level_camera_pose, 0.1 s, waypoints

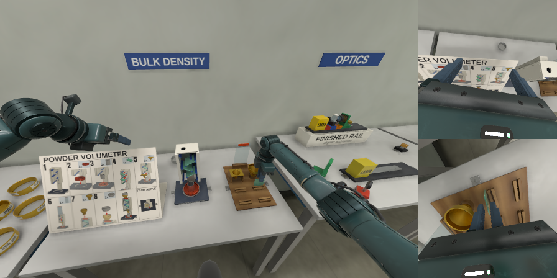R 256 534 476, 1 100 -1, 2 -1 -100, 14. L -334 262 390, 1 72 70, 100 1 -2, 106. Base. Camera 606, 0 54 84, 100 0 0
R564633369501600499502499400014 L417565348501572570600501498106 B500500500

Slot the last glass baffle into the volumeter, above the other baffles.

R564639369501600500502500400014 L417566348500572570600502498106
